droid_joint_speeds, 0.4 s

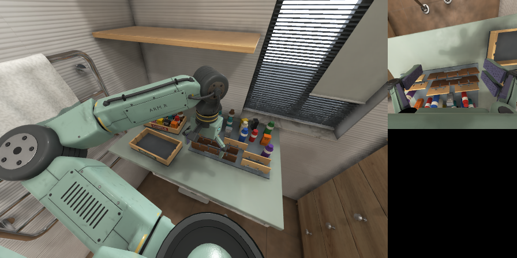R joints -82 105 63 131 -119 -99 -37, 531 64 165, 0 0 -100, 31 95 0, 120. Torso joints 551. Base. Camera 235 22 546, 70 19 -69, 26 -96 0

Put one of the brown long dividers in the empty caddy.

[-0.01, 0.00, -0.01, 0.00, 0.00, 0.00, 0.00, 0.00, 0.000, 0.116, -0.153, 0.222]
